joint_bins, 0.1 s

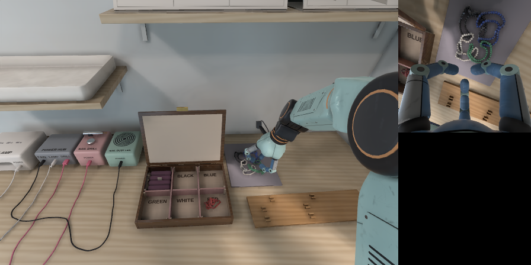R joints 16 19 98 24 44 74, 514 -86 867, 21 18 -96, -24 -94 -23, 26, tips 0 -21 133, 18 11 133, -19 11 132. Torso joints 146. Base. Head -8 40. Camera 68 198 1407, 76 -11 -64, -14 -99 0

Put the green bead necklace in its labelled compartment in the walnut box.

128 137 111 113 141 139 47 128 128 128 128 128 128 128 128 128 128 128 128 128 128 128
